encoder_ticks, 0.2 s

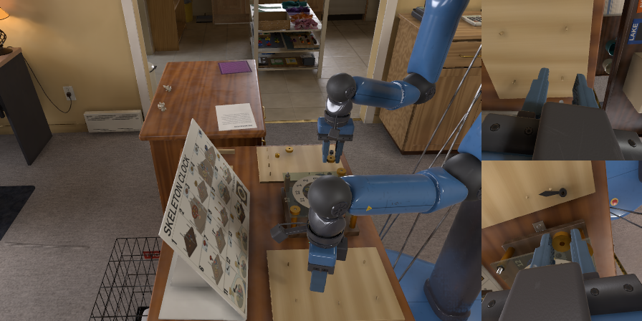R joints -27 -3 113 0 -111 124, 374 -67 111, 0 -1 -100, -99 12 0, 26. L joints 17 12 92 0 -104 150, 488 339 92, 0 1 -100, 23 97 0, 35. Torso joints 759. Base. Camera 644 834 752, 0 -81 -58, -100 2 -2
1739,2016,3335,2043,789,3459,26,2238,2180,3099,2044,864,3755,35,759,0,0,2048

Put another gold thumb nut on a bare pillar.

1643,2065,3309,2048,771,3438,0,2239,2180,3099,2045,864,3755,35,759,0,0,2048
